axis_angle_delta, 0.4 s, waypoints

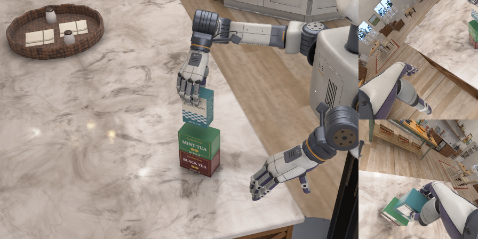R 532 -54 1212, 0 -1 -100, 60 80 0, 44, tips 16 19 124, 21 78 125, 4 77 125, -13 76 121, -27 74 109. L 460 401 1251, 0 0 -100, -96 29 0, 96, tips 15 12 123, 21 -106 124, 4 -106 125, -13 -107 122, -28 -104 102. Camera 833 1087 2072, -16 -76 -63, -97 24 -4

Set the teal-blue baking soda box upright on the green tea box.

right position: -0.2 0.1 -0.9; rotation: 0.56 0.83 0.04 0.3; gripper: 3.0; thumb: 0.0 3.4 -1.1; index: 0.0 -2.1 -0.5; middle: 0.0 -1.0 -0.2; ring: 0.0 -0.4 -0.1; little: 0.0 -0.1 0.0
left position: 0.0 0.0 0.0; rotation: -0.87 -0.31 0.37 0.2
